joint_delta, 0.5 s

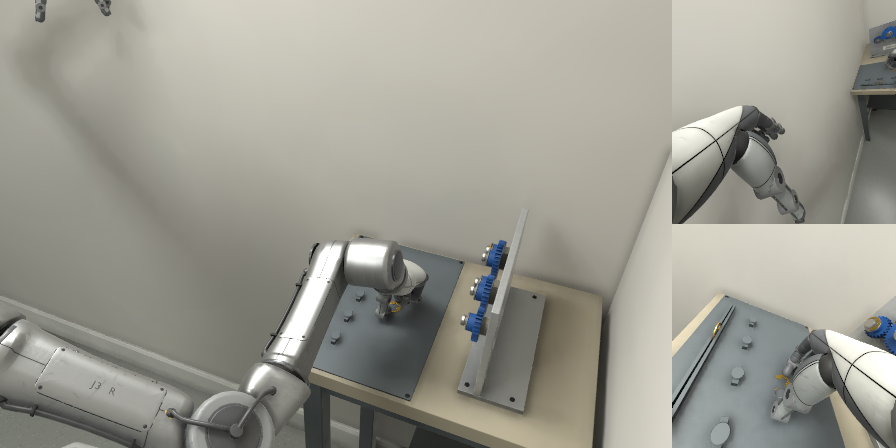R joints 46 44 -40 90 51 -62 28, 762 -235 4, -1 13 -99, 96 29 3, 10, tips 17 32 122, 18 69 124, 7 47 72, -11 44 64. L joints 34 99 28 128 110 -106 52, 396 404 450, 0 0 -100, -100 0 0, 104, tips 9 10 133, 25 -112 135, 6 -113 135, -11 -113 131. Torso joints 680. Base. Camera 280 -862 758, 40 71 -58, 87 -49 0

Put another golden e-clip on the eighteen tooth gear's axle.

R506509484537424482524490t501512497i502489495m500501496r500503496 L500500501500501499500500t500500500 B500500500
